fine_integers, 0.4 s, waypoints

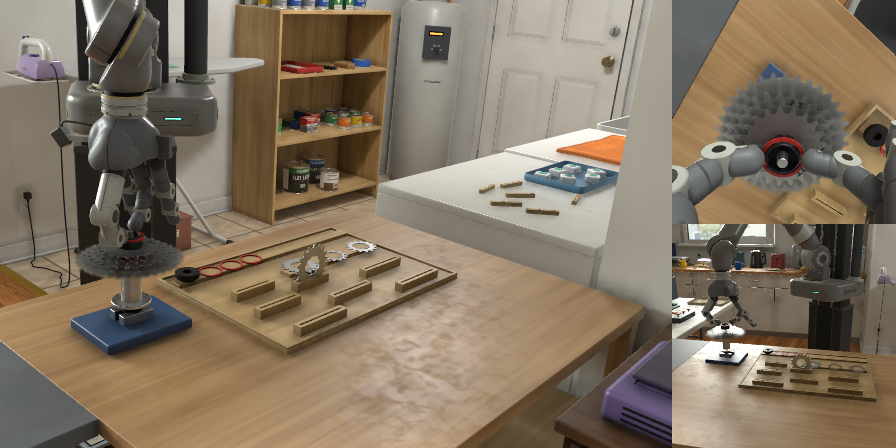R 620 -1 148, 0 0 -100, -91 40 0, 32, tips 0 -29 157, 30 107 171, 0 26 159, -30 106 171. Base. Camera 1655 -3 529, -91 27 -32, 26 96 7
61964,-148,14839,-17127,26318,-13,3200,0,-2936,15744,3034,10686,17093,0,2594,15916,-3034,10616,17139,0,0,0

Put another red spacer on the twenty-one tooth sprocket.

61997,-154,13827,-17126,26319,-14,1670,0,-2755,15658,3034,11268,16639,0,2264,15807,-3034,11195,16681,-12,0,3
